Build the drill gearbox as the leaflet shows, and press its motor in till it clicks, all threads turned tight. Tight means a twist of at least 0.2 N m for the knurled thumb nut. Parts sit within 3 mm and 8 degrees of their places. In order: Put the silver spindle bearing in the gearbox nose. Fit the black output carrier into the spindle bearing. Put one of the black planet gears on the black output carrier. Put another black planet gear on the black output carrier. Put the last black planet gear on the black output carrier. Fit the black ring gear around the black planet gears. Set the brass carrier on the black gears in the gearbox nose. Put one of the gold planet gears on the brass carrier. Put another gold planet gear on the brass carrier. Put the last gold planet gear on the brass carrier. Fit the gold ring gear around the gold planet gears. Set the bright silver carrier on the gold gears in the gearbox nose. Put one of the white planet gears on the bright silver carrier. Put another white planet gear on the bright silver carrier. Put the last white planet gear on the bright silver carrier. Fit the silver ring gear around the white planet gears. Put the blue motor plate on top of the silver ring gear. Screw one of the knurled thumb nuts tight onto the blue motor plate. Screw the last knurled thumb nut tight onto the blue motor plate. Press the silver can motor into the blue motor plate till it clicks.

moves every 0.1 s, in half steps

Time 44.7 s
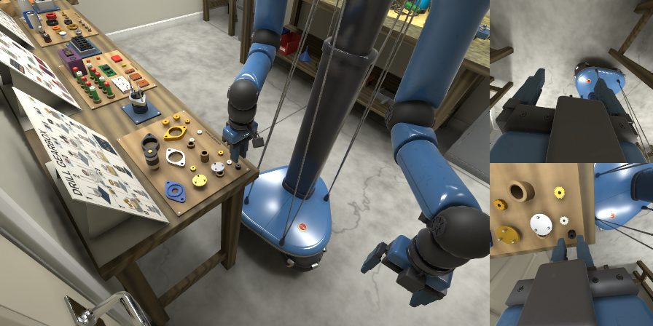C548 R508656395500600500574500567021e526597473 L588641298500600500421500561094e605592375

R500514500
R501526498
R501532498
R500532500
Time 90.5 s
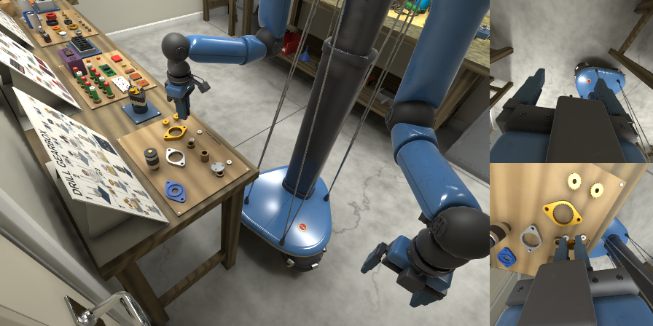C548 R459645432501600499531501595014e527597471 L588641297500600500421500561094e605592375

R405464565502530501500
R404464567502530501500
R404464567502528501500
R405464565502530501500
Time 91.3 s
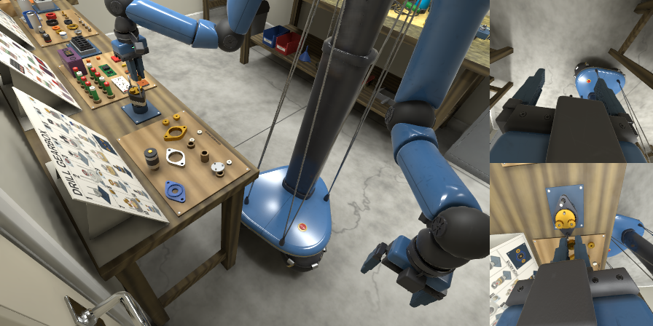C548 R417631461501600499570500572014e494592468 L588641297500600500421500561094e605592375

R450514535502516501500
R479528514
R494522505
R500508500
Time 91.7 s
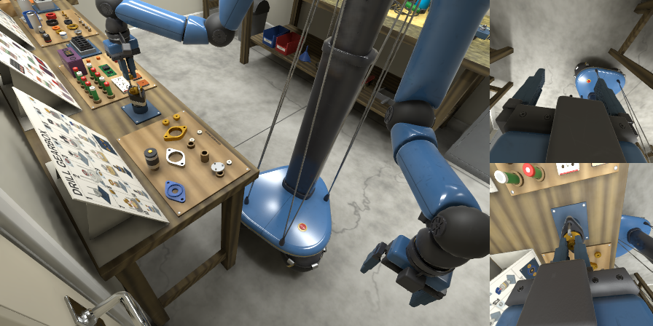C548 R410635466501600500575500567014e489589469 L588641298500600500421500561094e605592375

hold
hold
R500512500
R501526498
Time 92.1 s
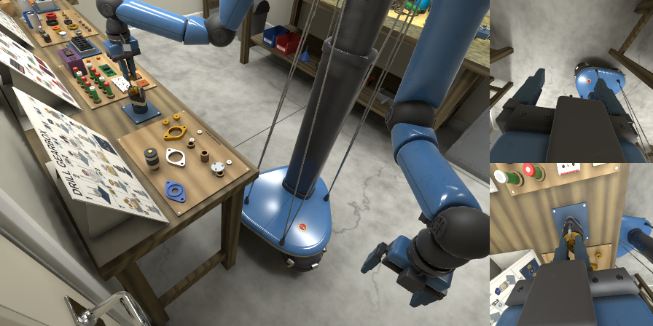C548 R410635465500600500575500567014e489589469 L588641297500600500421500561094e605592375

R502528499
R502522501
R502518501
R500514500
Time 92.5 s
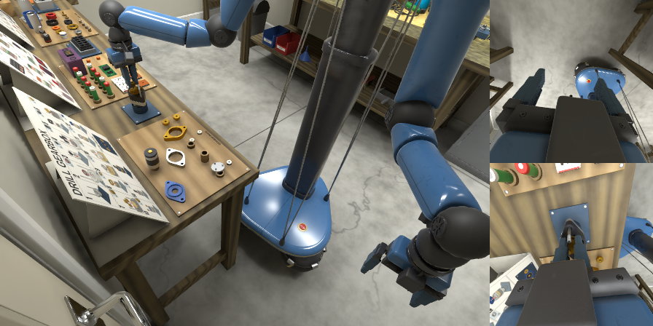C548 R410642465500600500574500567014e490590469 L588641297500600500421500561094e605592375

R500516500
R500516500
R500508500
hold
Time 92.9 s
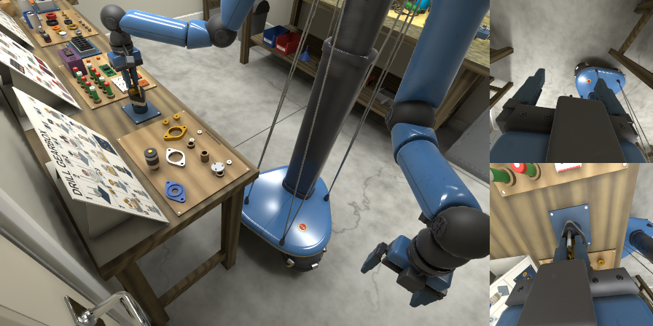C548 R410644465500600500574500567014e490590469 L588641297500600500421500561094e605592375

hold
R500502500500502500510
R500502500500502500507
R500502500500500500500
hold
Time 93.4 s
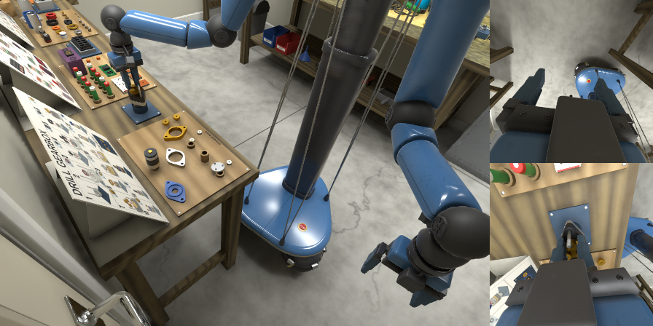C548 R410645465500600500575500566024e490590469 L588641297500600500421500561094e605592375

R500500500
hold
R500486500
R500460500
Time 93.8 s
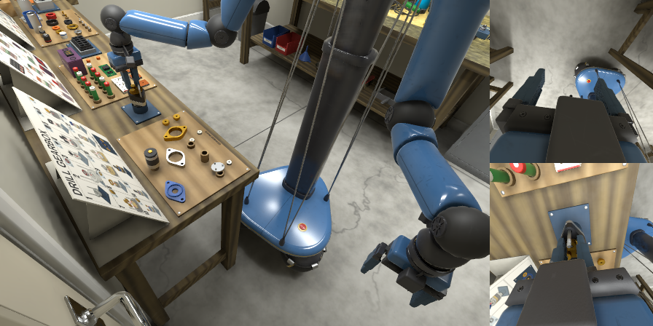C548 R410644465500600500575500566021e490590469 L588641297500600500421500561094e605592375

R505440497500494500500
R514430490500486500500
R534446471500464500500
R563482446500432500500
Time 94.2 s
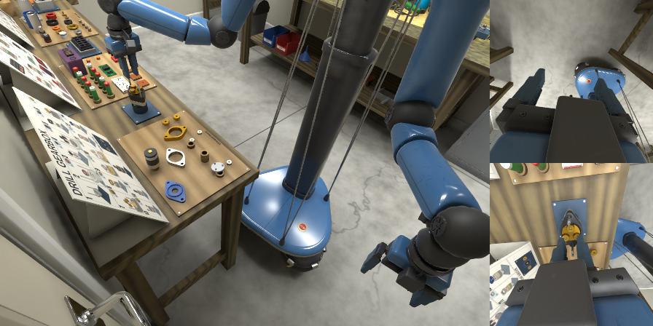C548 R414630462500600500565500576021e492591468 L588641298500600500421500561094e605592375

R582516431500410500500
R590534425501402498500
R591544423501402498500
R588552425500402500500
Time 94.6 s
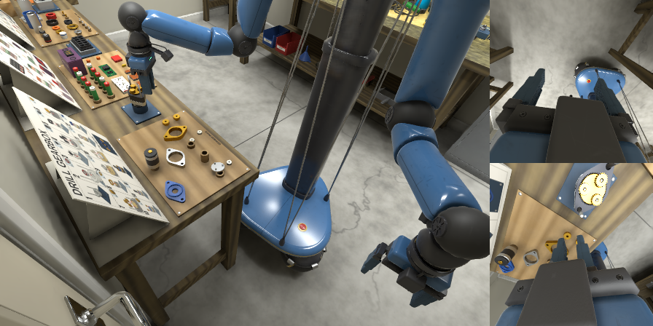C548 R433637446500600500497500600021e508596466 L588641297500600500421500561094e605592375

R584558430498406499500
R581562433498412499500
R563562446498430499500
R537556469500460500500
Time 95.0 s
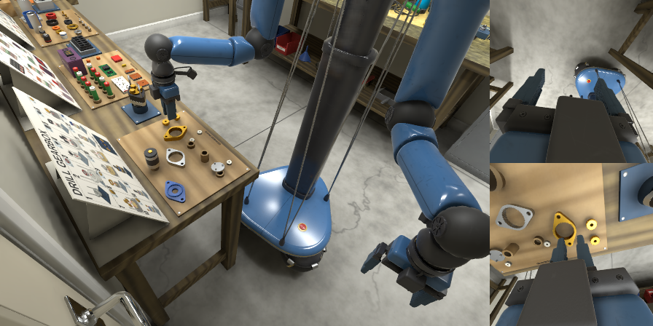C548 R450650431500600500437500578021e521597468 L588641297500600500421500561094e605592375

R517540486500482500500
R504516495
R498502499498500499500
hold
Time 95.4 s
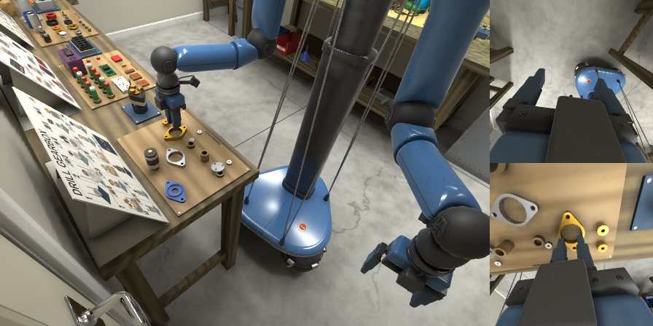C548 R452655429500600500431500572021e522597469 L588641297500600500421500561094e605592375

hold
R500506500500500500540
R500510500500498500540
R500512500500498500540
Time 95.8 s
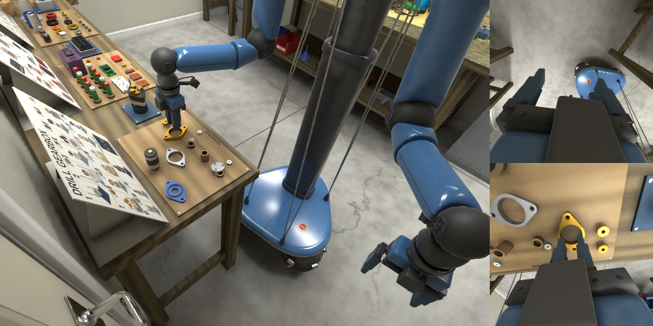C548 R452656429500600500431500572024e522597468 L588641297500600500421500561094e605592375

R500512500500500500540
R500512500500500500529
R500512500
R502512501
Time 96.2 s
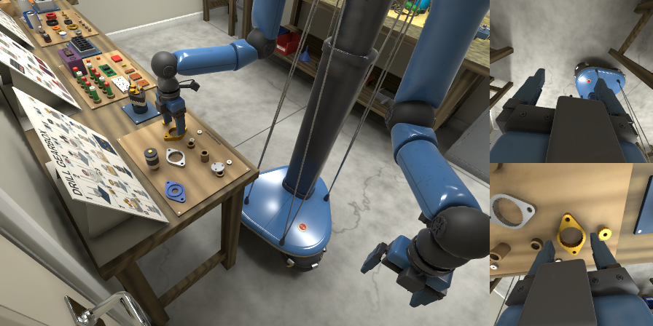C548 R452659429500600500430500572067e522597468 L588641297500600500421500561094e605592375

R500510500
R500512500
R500514500
R500518500
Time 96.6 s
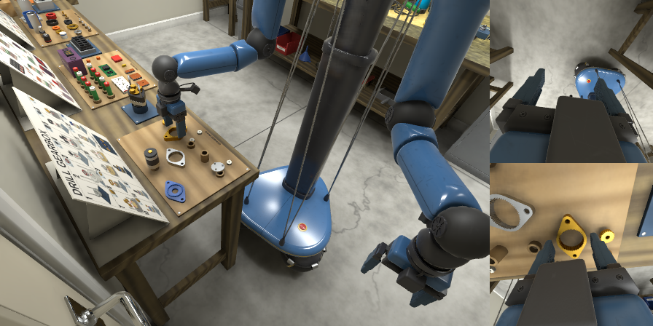C548 R452662429500600500430500572067e522597468 L588641297500600500421500561094e605592375

R500520500
hold
R500502500
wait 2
R500500500500500500477
hold
